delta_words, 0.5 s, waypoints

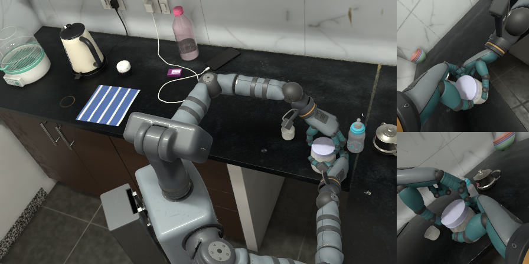R 191 1136 853, -34 34 88, 93 0 36, 70, tips 15 4 125, 21 89 125, 4 90 125, -13 90 122, -28 85 110. L 191 1092 851, -1 100 0, -89 -1 45, 65, tips 16 -5 125, 24 -85 125, 7 -86 125, -10 -43 56, -22 -42 51. Camera 2060, -15 74 66, 98 19 0

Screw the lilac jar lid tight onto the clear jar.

R right 1 near 1 tipaway 0 close 15t502537494i499479499m500489499r500496500l500500500 L down 2 away 1 cw 44 close 15t500464494i497518498m500518497r500500500l501501501
